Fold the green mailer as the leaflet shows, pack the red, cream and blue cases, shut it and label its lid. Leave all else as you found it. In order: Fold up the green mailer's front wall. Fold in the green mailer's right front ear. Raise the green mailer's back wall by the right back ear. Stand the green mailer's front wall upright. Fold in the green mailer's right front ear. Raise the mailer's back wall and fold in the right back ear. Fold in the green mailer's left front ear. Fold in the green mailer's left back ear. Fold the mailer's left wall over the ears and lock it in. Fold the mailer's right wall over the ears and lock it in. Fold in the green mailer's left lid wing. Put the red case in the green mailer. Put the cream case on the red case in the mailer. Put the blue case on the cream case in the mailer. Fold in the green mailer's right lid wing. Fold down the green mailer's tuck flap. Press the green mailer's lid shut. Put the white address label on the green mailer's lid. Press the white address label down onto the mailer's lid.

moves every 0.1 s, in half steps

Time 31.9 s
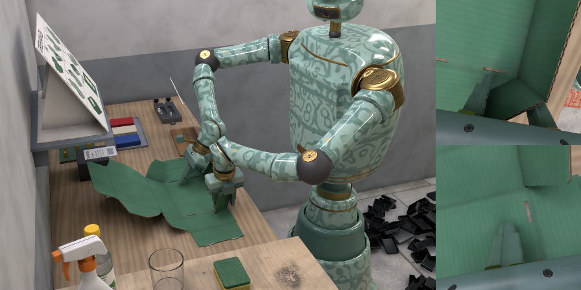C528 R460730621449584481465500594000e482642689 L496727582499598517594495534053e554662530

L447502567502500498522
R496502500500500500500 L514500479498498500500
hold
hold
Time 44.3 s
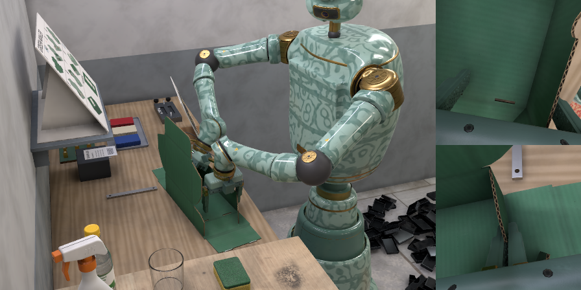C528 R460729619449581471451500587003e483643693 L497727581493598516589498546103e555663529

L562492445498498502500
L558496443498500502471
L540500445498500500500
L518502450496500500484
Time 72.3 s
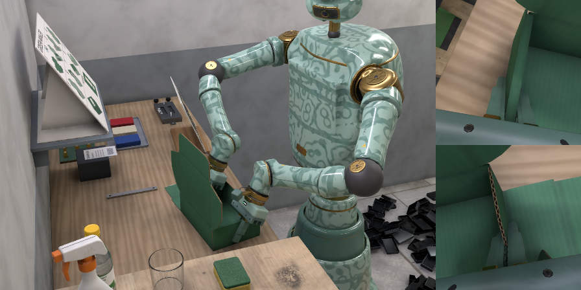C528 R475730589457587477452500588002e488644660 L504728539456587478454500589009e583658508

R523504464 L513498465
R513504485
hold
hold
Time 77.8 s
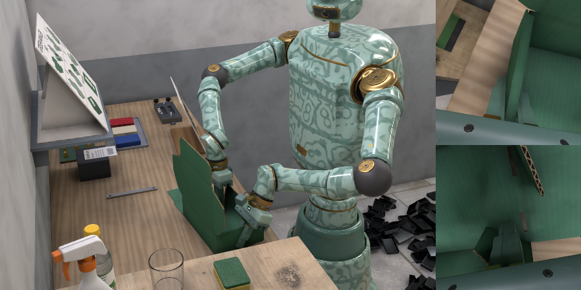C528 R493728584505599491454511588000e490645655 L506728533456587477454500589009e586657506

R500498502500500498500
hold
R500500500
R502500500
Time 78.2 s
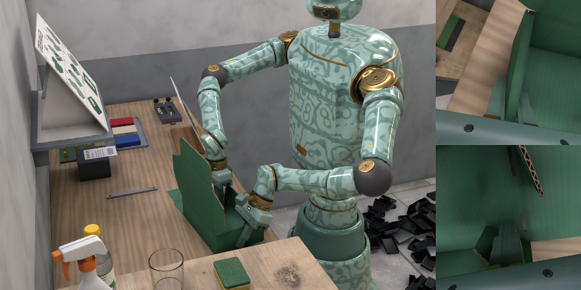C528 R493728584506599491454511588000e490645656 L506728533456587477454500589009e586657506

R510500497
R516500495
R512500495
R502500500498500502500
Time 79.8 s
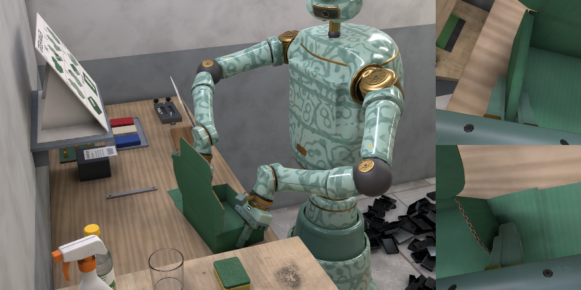C528 R473728587481594472452516586000e486645668 L506728534456587477454500589009e586657506

R527498444
R518500446e518502446
R506500449
R499498458
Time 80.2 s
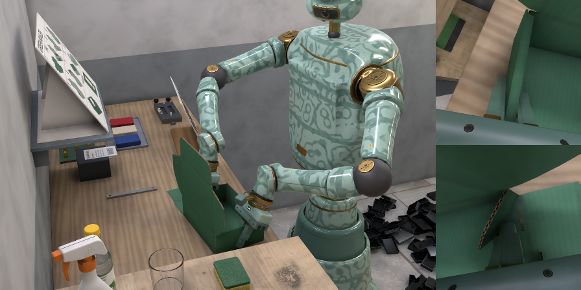C528 R476728575480594472452516587000e490646656 L506728534456587477454500589009e586657506

R498498476
R498500498
R493500533504500496500
R487498567507500491500
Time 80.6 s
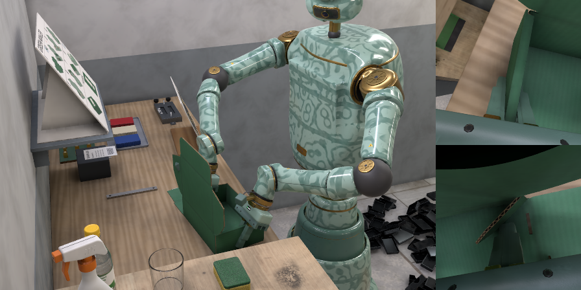C528 R476727575481594473453515587000e490647656 L506728534456587477454500589009e586657506

R485496586509498489500
R482494594513498487510
R478494598515500485508e479478564
R476494598516500481513
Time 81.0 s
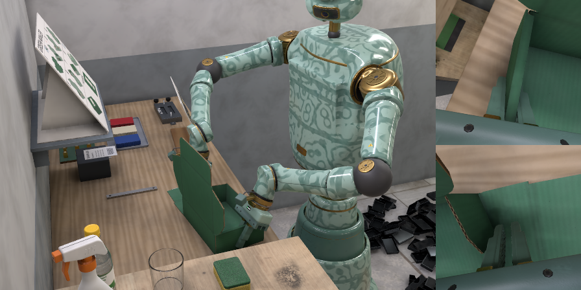C528 R472726594490598481453513588008e484643670 L506728534456587477454500589009e586657506

R474496596516498481500
R471500589514498481532
R477514564511500485500
R487528539505500492513
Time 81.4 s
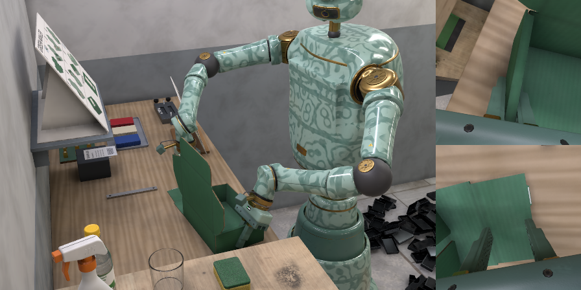C528 R467727612503599490454510588047e483643680 L506728534456587477454500589009e586657506

R493532517
R498528506502500500500
R500514500
R500510500
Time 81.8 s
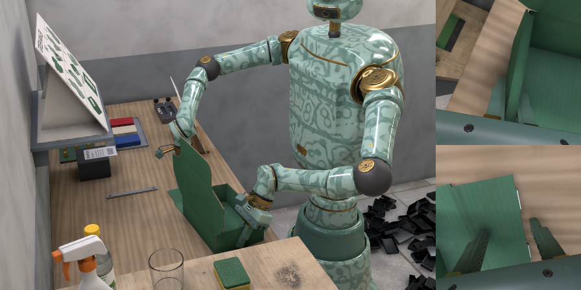C528 R466731614504600492454509588060e483645680 L506728534456587477454500589009e586657506

hold
hold
R503508490 L500510500
R506508479 L500512500
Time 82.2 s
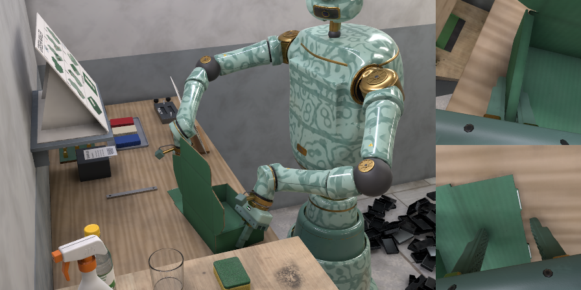C528 R466731614504600493454508589060e483645679 L506728534456587477454500589009e586657506

R510506473
R512506473
hold
hold
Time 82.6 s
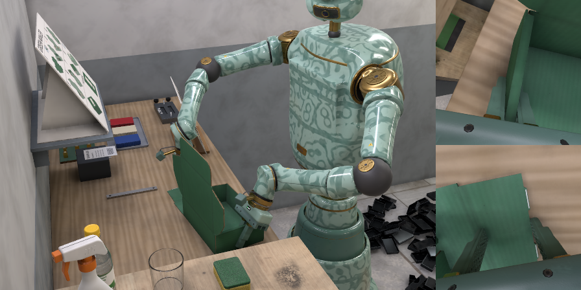C528 R467732612503600494455506589061e484646677 L506728534456587477454500589009e586657506

R507500485
R507494485
R507486485492498497500
R509476485492498495500 L500512502
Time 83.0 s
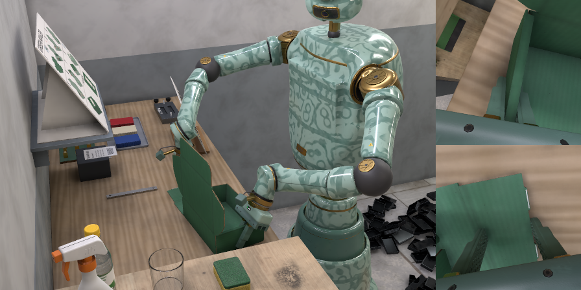C528 R467730612504600493454508588061e484645677 L506728533456587477454500589009e586657506

R511468483487500493500
R510464479485500493500
R514464475487500493500
R514470475490500495500
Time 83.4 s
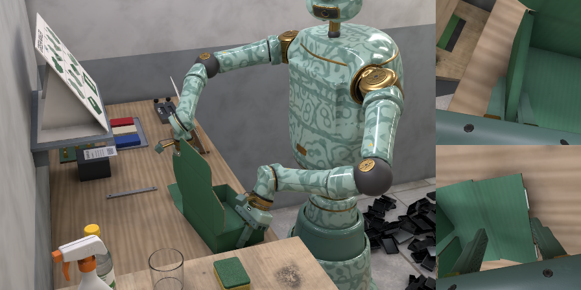C528 R467723610507599488455514588062e483642680 L506728533456587477454500589009e586657506

R511484483
R504502498
R492528519500500498500
R485550533506500502500
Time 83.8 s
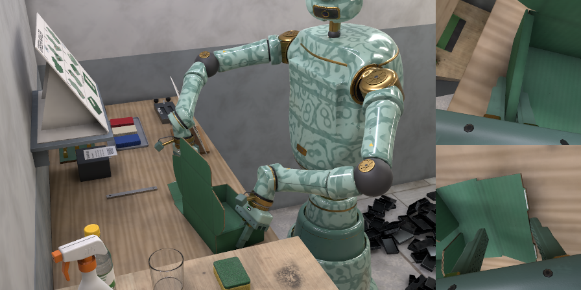C528 R467724611507599486454515588060e483643682 L506728533456587477454500589009e586657506

R488554523508500503500e503518490
R497544506508500503500e504514480
R501524492504500504500
R505512488
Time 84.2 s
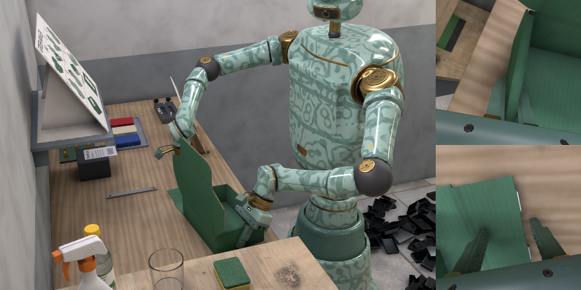C528 R466731614504600493454508588060e483645679 L506728533456587477454500589009e586657506

R508508481
R512506475
R512500477494500497500
R507494485492500495500
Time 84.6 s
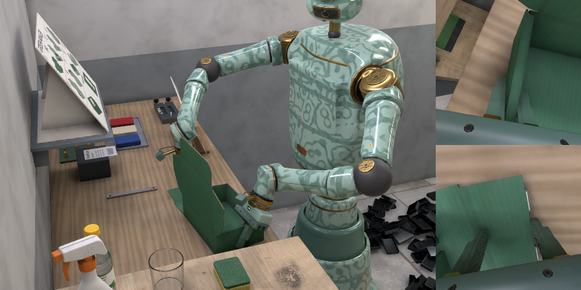C528 R466731612504600494455507589061e484645677 L506728534456587477454500589009e586657506

R507480487485498493500
R509464485479498490500
R512454479475500486500
R516450473473500486500
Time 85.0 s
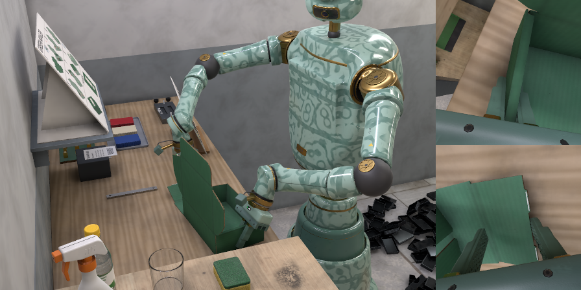C528 R467725611510598483455520587061e483644683 L506728533456587477454500589009e586657506

R521458464
R523472458498500498500
R517492466515500507500
R510508479525500512480
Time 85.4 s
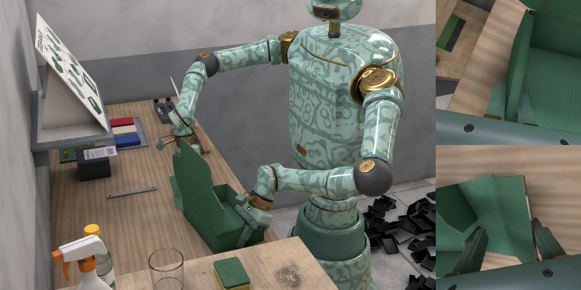C528 R471720604510598481455522587060e483641680 L506728533456587477454500589009e586657506

R505516490523500512500
R502518496517500509460
R498514502510500505460
R498508502
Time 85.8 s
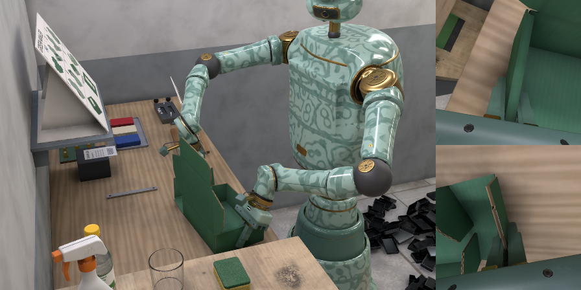C528 R471723603504600493454508588002e484641671 L506728534456587477454500589009e586657506

R497504506504500502500
hold
hold
R498482500502500502500
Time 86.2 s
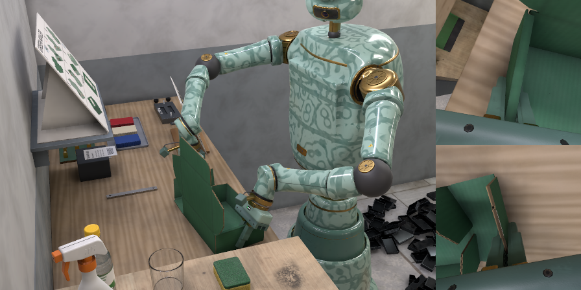C528 R471723603504600494454507589002e484641671 L506728534456587478454500589009e586657506

R502466496
R505454490
R508450481
R514452473
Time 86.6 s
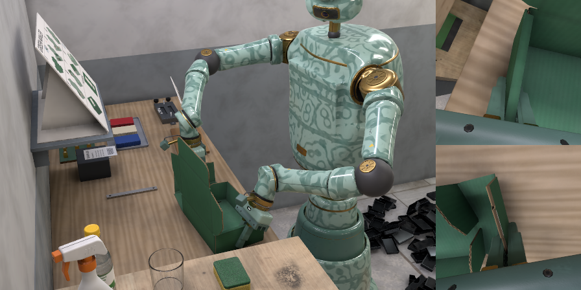C528 R472715601503600495454506589002e483636670 L506728534455587479454498589009e587657506

R519456466e504468474
R521464462
R521470460500500500510
R514482473
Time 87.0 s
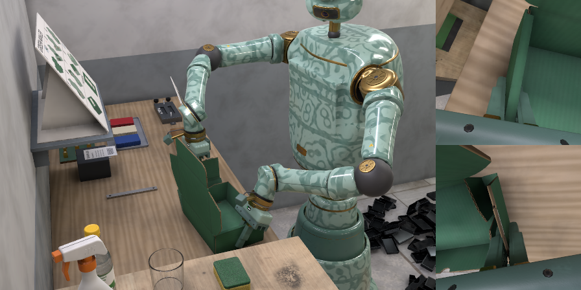C528 R476708594503600495454506589005e485630664 L506728534455587479455498589009e586657506

hold
hold
R502500496
R510498479494500498500
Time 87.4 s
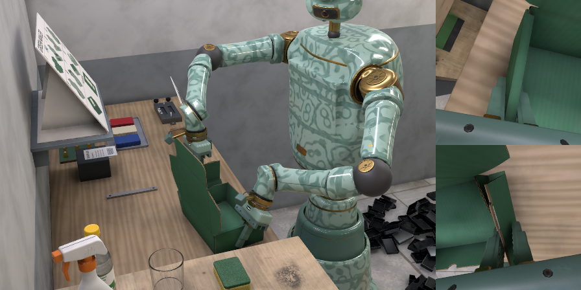C528 R477706592503600495454506589013e485630662 L506728534456587478454499589009e586657506

R519494462492500495511
R522490454490500495500
R524494452487500493522
R524496452483500491500
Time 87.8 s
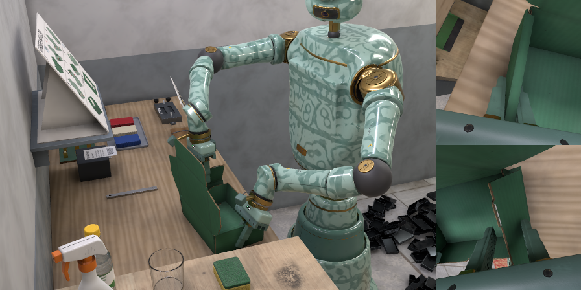C528 R481704583507599488455514588038e487631659 L506728534456587478454499589009e586657506

R524500454479500490511
R520506456471500484500
R517514464466500483505
R507520483473500486500
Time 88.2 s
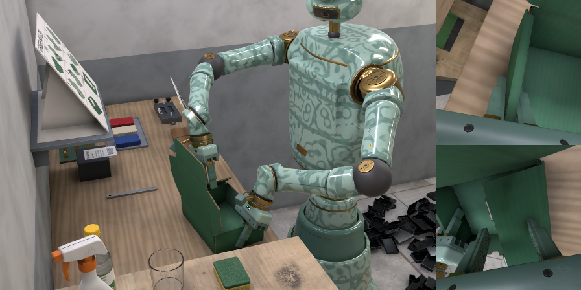C528 R486706574517594469457535583054e486639661 L506728534456587478454499589009e586657506

R500522500485500493489
R493520513498500500500
R491518517506500503471
R491514515
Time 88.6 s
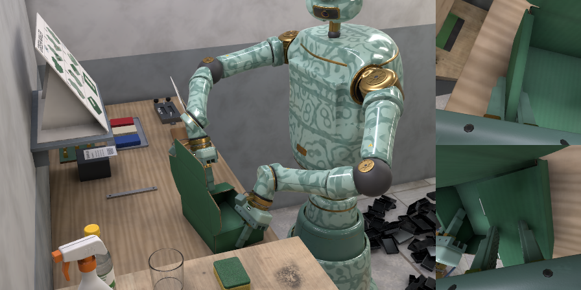C528 R485709576518592465458539582015e486642664 L506728534456587478454499589009e586657506

hold
R498504502502500500500
R498504502506500502500
R498506504521500510500
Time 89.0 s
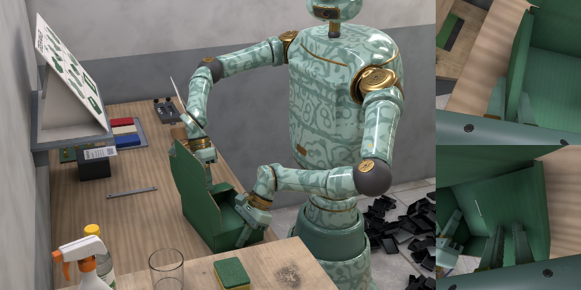C528 R485709576518592466458538582014e486642663 L506728534456587478454499589009e586657506

R498504506538500519500
R498504506548500524500
R497502508546500524500
R492500519527500516500
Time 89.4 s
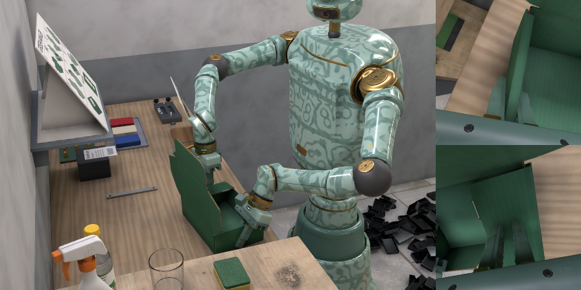C528 R484710578502600496454505589014e492635648 L506728534456587478454499589009e586657506

R486500527509500509523e496482504
R481502534
R483500532498500502540
R490500519498500502535
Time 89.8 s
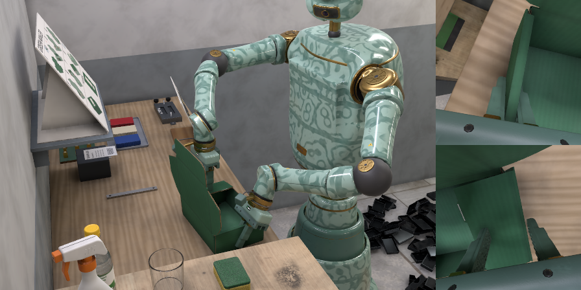C528 R481709584498600498454501589060e489632652 L506728534456587478454500589009e586657506

hold
hold
hold
hold
R498520498482500497500
